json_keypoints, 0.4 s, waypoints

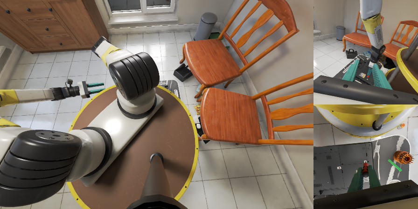R 265 -317 384, 0 0 -100, 60 80 0, 16. L 456 -98 706, -39 -85 -34, -91 42 0, 40. Camera -99 -43 1375, 23 -28 -93, -77 -64 0
{"right": {"points": [265.4, -316.6, 503.9, 254.4, -331.6, 384.0, 276.2, -302.6, 383.9]}, "left": {"points": [503.2, 4.7, 747.2, 428.6, -85.0, 706.2, 483.3, -110.3, 706.3]}}

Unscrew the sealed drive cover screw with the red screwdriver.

{"right": {"points": [263.7, -317.2, 504.5, 253.9, -317.9, 384.5, 274.2, -317.2, 384.5]}, "left": {"points": [503.2, 4.9, 747.6, 428.6, -84.7, 706.2, 483.3, -110.1, 706.3]}}
